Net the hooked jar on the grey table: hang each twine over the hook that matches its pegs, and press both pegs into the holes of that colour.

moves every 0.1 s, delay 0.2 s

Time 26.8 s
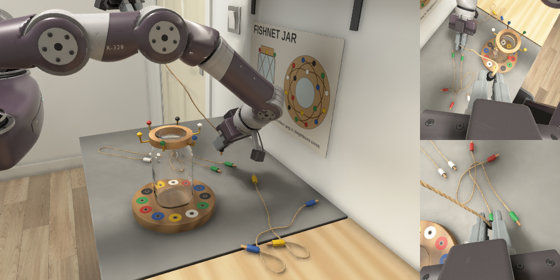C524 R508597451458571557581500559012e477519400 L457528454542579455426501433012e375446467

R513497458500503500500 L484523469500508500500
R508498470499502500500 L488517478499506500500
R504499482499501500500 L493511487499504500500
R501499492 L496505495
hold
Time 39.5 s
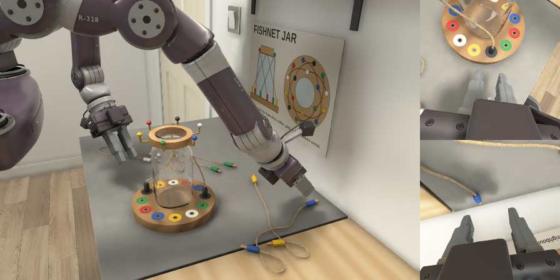C524 R554605420560570540449495586056e473513390 L448598436545579459433500426023e417483461

R504498501
hold
hold
hold
R500504499500501499472
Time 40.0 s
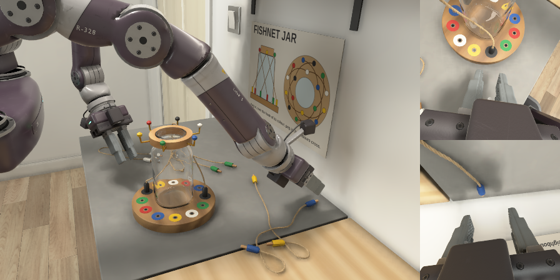C524 R556605420563567540446500584056e471517390 L448598436545579459433500426023e418483461

R502511498500502499500
R503519497500504500500
R503524497500505500500
R501522499
R499515499
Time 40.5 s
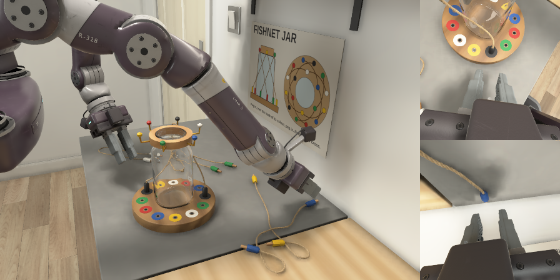C524 R558611419564567537450500587028e471525390 L448598436545579459433500426023e418483461

R499506500
hold
hold
hold
R499500500500501500500
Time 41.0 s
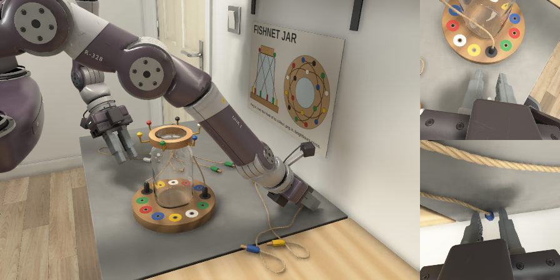C524 R558617419565567536451500587028e471530390 L448598436545579459433500426023e418483461

R499501500500501500472
hold
hold
hold
hold
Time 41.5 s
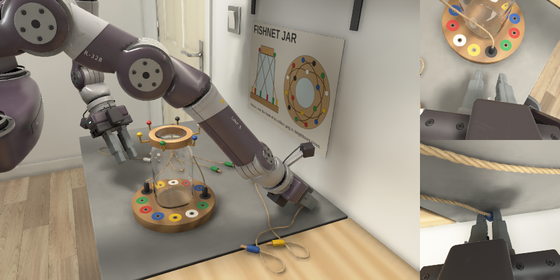C524 R558617419565567536452500588012e471530390 L448598436545579459433500426023e418484461

hold
R499493500
R497485502
R492472509
R486465516501500501500
R483464520506501504500 L500498502500500499500
R482467520512503508500 L503496503499500499500
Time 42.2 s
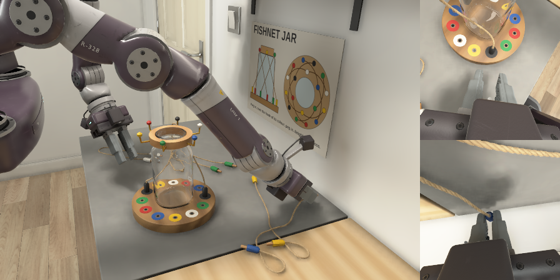C524 R557609421566566536452500588012e468521392 L448598436545579459433500426023e418484461

R481466523515504509500 L505496503499501499500
R479463526516504509500 L505497504499501499500
R477459528516504509500 L504496503499501499500
R475456530516503508500 L503496503499501499500
R475455530516503508500 L503497503499501499500
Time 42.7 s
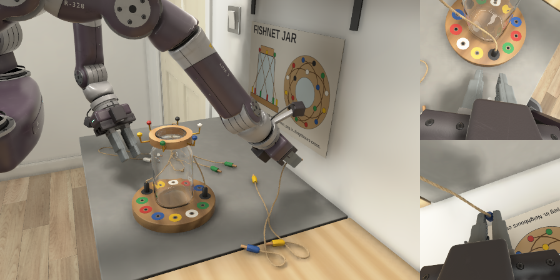C524 R546588434559565548462470587012e464500395 L451597438546578457432500427023e418483463

R475454528516504508500 L504497503498501499505
R475453526516504509500 L505498503
R475452525516503509500 L504498503499501499504
R474453522516503510500 L504498502499502499500
R473453520516504511500 L504498503498501499505
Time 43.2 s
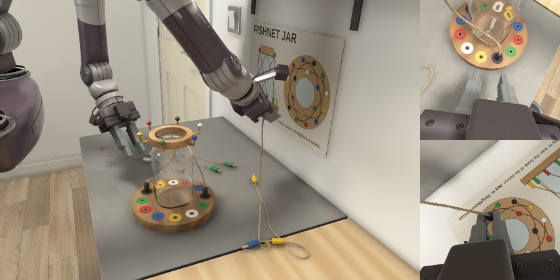C524 R533564449554558561475442577012e454482397 L453596440546576454430499428032e419483466

R473456517516504512500 L504499503498501499500
R473460514515504513500 L504499503499502500506
R473466509513504514500 L504499503499502500500
R474470505511505515500 L504500502498502500505
R476475500510506516500 L504500502498502500500
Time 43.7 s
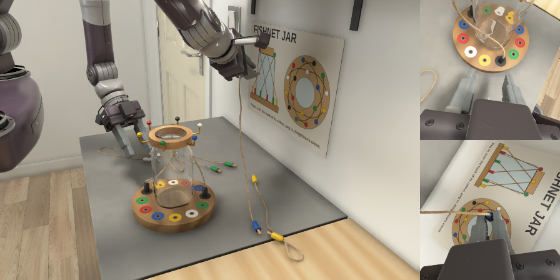C524 R520544456549551571494421561012e443467395 L456596441545574451428498430043e421484470

R477480497509507516500 L504500503498502500506
R479485493507507516500 L504501503
R481489489506508516500 L504502503499502500507
R484494485505509517500 L504501503498502500500
R486498482504510516500 L504502503498502501506
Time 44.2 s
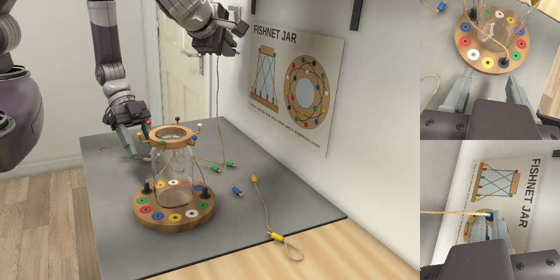C524 R509533454543553573525415547012e433458391 L458596442543573447426495433061e423486473

R489502479502511516500 L504502503498502501500
R491504477501512515500 L504502504498501501507
R494508475500513514500 L504502504498501501500
R495510473499514514500 L505503504499502500504
R498512472499515513500 L506502505499502500500
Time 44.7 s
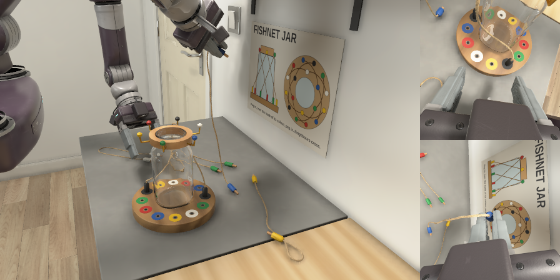C524 R503534443542561567557425533012e428454387 L461598444540571443424491436074e425489476

R500513472498515512500 L505503506498501501500
R501514472498516512500 L507502506498501501500
R503512473498517511500 L508502506
R506511475498517510500 L510502508499501500500
R507509478498517509500 L512503509499501500500
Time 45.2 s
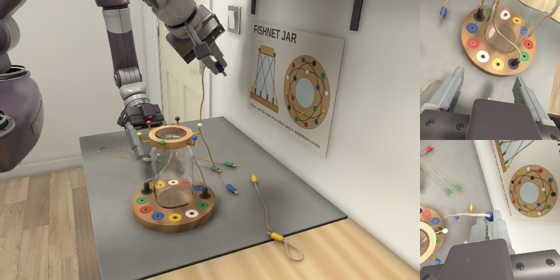C524 R503541429543572554579441515012e428453384 L465599447537570439422488438078e428492480

R509503484500517507500 L515503511499501500500
R511497492501517506500 L516502512500501499500
R510491502503516505500 L517501511
R508484510506515504500 L519501511501501498500
R504478518509513504500 L520501511501502498500
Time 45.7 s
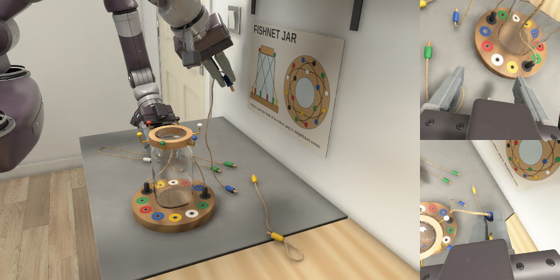C524 R509543420547579539588454489012e429452385 L473601453536569438421488441078e431496484

R501476522511512505500 L519500510502502498500
R498478521510510505500 L516500507502501498500
R495480518509509504500 L514500505502500498500
R492481517510508505500 L513500504501500498500
R490479518511508506500 L514500504502501497500
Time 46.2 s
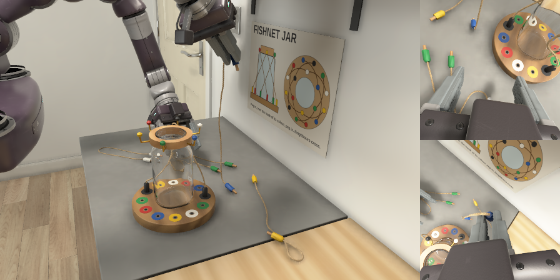C524 R510533430549577541586465463012e425451387 L483602458536570438419491443078e433499486

R487478519512509508500 L516500505502501497500
R484477520512509509500 L516501505502501497500
R482479518511509510500 L515500504502501497500
R483483514510508509500 L512500502502501498500
R486488509508505507500 L509499501502501498500
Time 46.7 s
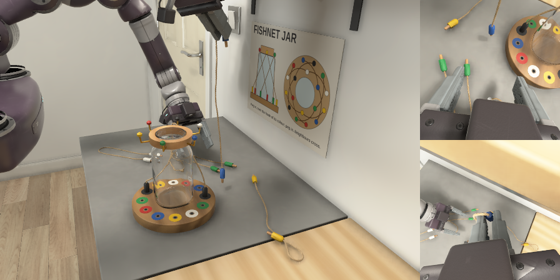C524 R503521441546575548580489441012e419449386 L492603461538570440417497444078e435503486

R490492505505503505500 L506500501
R494495503
hold
R499499500500500500500
hold
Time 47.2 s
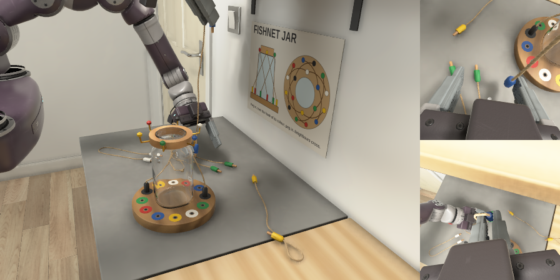C524 R499517444543574551577500436012e416448385 L495603461539571441416500445078e436504486

hold
hold
hold
hold
hold
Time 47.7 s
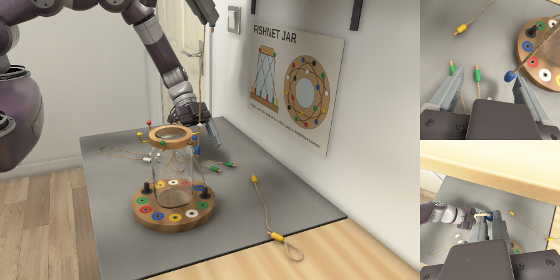C524 R499517444543574551577500436012e416448385 L495603461539571441416500445078e436504486

hold
hold
hold
hold
hold
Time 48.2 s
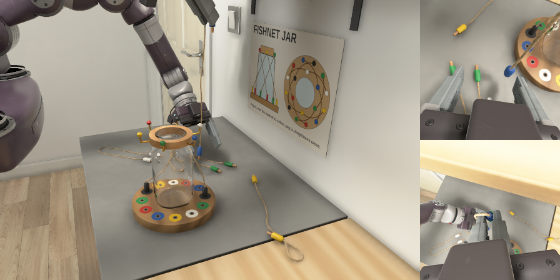C524 R499517444543574551577500436012e416448385 L495603461539571441416500445078e436504486

hold
hold
hold
hold
hold
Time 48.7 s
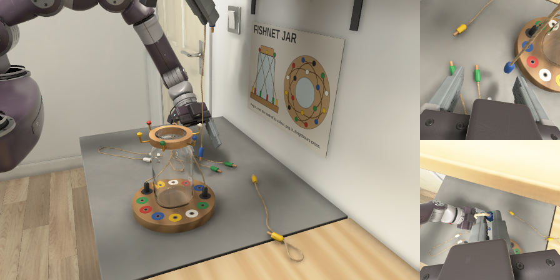C524 R499517444543574551577500436012e416448385 L495603461539571441416500445078e436504486

hold
hold
hold
hold
hold
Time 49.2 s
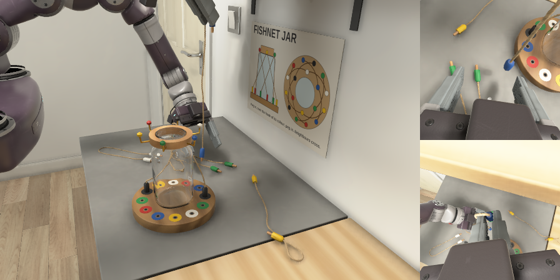C524 R499517444543574551577500436012e416448385 L495603461539571441416500445078e436504486

hold
hold
hold
hold
hold
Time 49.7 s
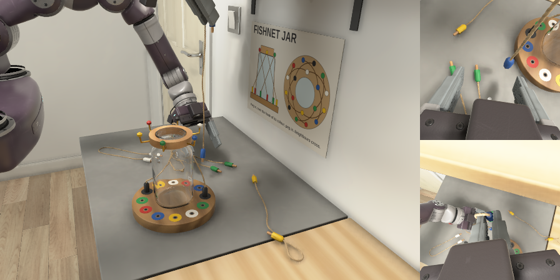C524 R499517444543574551577500436012e416448385 L495603461539571441416500445078e436504486

hold
hold
hold
hold
hold
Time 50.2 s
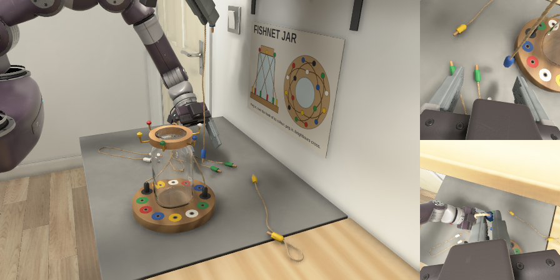C524 R499517444543574551577500436012e416448385 L495603461539571441416500445078e436504486

hold
L498498496500500499466
L497497492
L495494486
L494493480
L498493477
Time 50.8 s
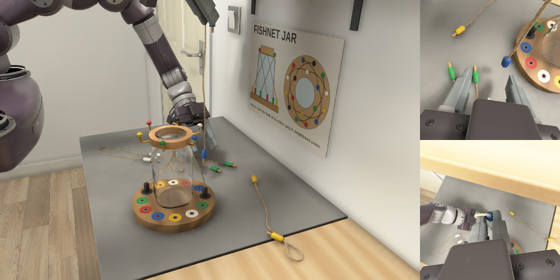C524 R499517444543574551577500436012e416448385 L495602459539570441416501445044e436502484

L502495479
L504497485
L503499490
L501499496500500500500
L500499499
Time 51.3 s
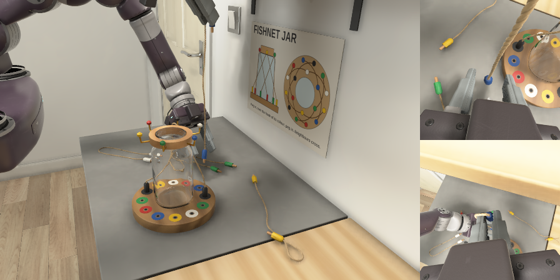C524 R499517444543574551577500436012e416448385 L495600449539570441416501445044e436501477

hold
hold
L501499499
L503499498
hold
